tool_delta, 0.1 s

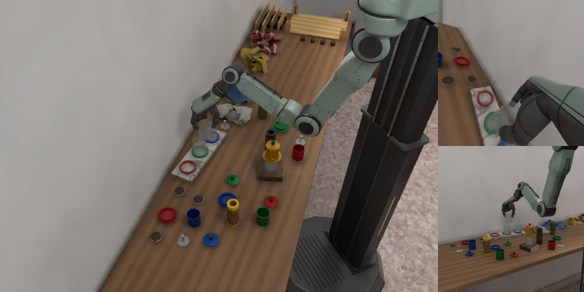R -89 1148 1280, 1 100 0, -99 1 -14, 32, tips 20 21 148, 20 89 150, 8 54 76, -13 52 68. Base. Camera 2180, -2 70 71, 100 3 0

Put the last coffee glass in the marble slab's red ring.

R541543511499500498485t501522496i503479496m500500500r500500500 B500500500
